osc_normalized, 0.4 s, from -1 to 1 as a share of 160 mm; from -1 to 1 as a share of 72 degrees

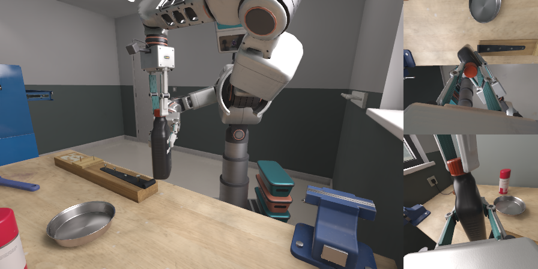R 334 405 214, -6 96 -26, 100 6 0, 53. L 336 406 320, 0 0 -100, 73 -68 0, 36. Camera 179 1028 395, 3 -97 -24, -100 -4 1

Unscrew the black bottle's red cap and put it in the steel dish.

[0.000, 0.000, 0.000, 0.000, 0.000, 0.000, 0.40, 0.000, 0.000, 0.000, 0.000, 0.000, 0.021, 0.63]
